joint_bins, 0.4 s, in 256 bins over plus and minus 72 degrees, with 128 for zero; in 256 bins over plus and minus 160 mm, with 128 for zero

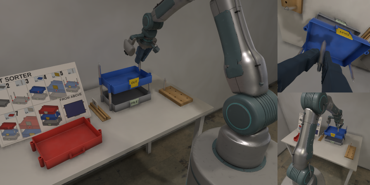R joints -13 25 99 6 29 -12, 665 160 1038, 42 15 -90, -35 93 -1, 12. Torso joints 164. Camera -382 499 1465, 83 -27 -49, -31 -95 0

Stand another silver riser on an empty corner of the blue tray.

112 130 125 121 129 142 0 128
